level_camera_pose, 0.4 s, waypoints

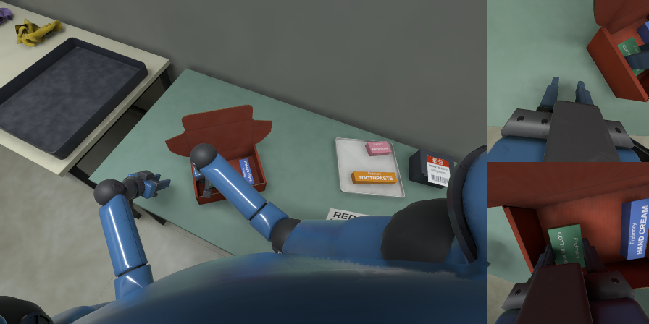R -120 791 371, -4 98 17, 97 0 22, 54. L -296 776 350, 30 80 52, 89 -4 -46, 35. Base. Head -12 61. Camera 842, 0 88 48, 100 0 0
R470698343496598517597500522054 L426694338530580552589496454035 B500500500 E500500

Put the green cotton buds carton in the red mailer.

R470698343496598517597500522050 L426695338530580552589496454035
